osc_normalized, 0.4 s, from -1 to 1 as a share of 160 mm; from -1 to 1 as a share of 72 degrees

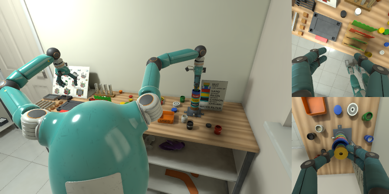R 378 -617 229, 0 -1 -100, 88 -47 1, 28, tips 0 -23 145, 12 22 146, -12 23 146. L 546 245 284, 25 -5 -97, -16 -99 1, 70, tips 0 44 145, 12 -43 146, -12 -43 146. Base. Camera -528 -148 708, 87 -11 -49, -16 -99 -6

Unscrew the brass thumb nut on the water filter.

[-0.002, -0.010, 0.005, -0.003, 0.004, 0.631, 0.80, 0.000, 0.016, -0.005, 0.000, -0.008, -0.003, 0.000, -0.006, -0.001, 0.000, 0.000, 0.000, 0.000, 0.000, 0.000, -0.11, 0.000, 0.000, 0.000, 0.000, 0.000, 0.000, 0.000, 0.000, 0.000, 0.000, 0.000, 0.000]
